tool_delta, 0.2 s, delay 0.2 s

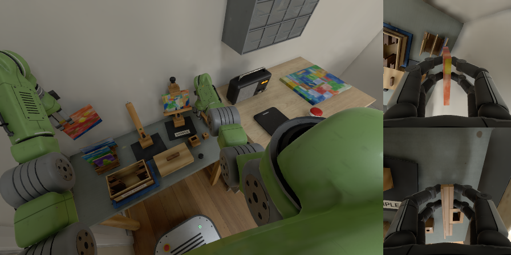R 71 738 633, 6 100 4, 86 -7 51, 18, tips 18 -16 145, 18 18 145, -18 17 146, -18 -17 146. L -499 482 376, -9 99 8, -77 -12 63, 10, tips 18 12 146, 18 -14 146, -18 -13 146, -18 13 146. Base. Camera 785, 0 81 59, 100 0 0

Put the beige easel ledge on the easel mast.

R467516458506510545485t500523488i500466482m500466481r500534481 L500500499500500500490t500480490i500529484m501531481r501473486 B500500500
